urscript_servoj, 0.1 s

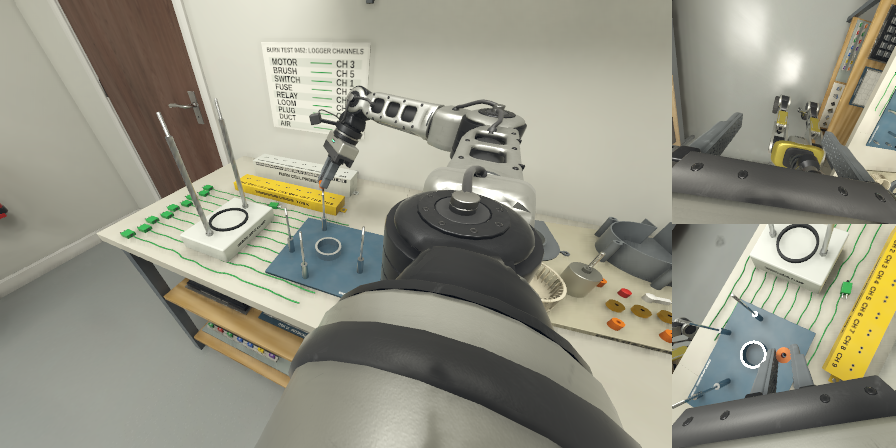R joints 86 101 -85 76 -64 80 -67, 340 -594 178, 36 31 -88, 65 -76 -1, 18. L joints 156 40 -110 103 -37 104 -119, 300 164 442, 0 0 -100, 0 -100 0, 110. Torso joints 397. Base. Head -66 38. Camera 75 -79 482, 32 -72 -61, -91 -41 0
servoj([1.5039, 1.7607, -1.4813, 1.3237, -1.1135, 1.4015, -1.1727]) # right
rq_move(213) # right
servoj([2.7206, 0.6990, -1.9213, 1.8020, -0.6472, 1.8124, -2.0798]) # left
rq_move(0) # left
set_torso([0.397])
set_base([0.000, 0.000, 0.0000])
set_head([-1.1530, 0.6621])

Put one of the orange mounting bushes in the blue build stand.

servoj([1.4960, 1.7609, -1.4963, 1.3238, -1.1045, 1.3819, -1.1822]) # right
rq_move(255) # right
set_head([-1.1519, 0.6618])
